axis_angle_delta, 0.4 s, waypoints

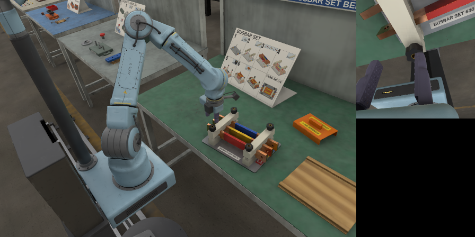R 439 -77 137, 0 0 -100, -8 -100 0, 48. Camera -119 -666 824, 42 65 -63, 78 -62 -12

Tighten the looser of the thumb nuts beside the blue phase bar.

position: 3.4 1.1 0.0; rotation: 0.00 0.00 1.00 41.4
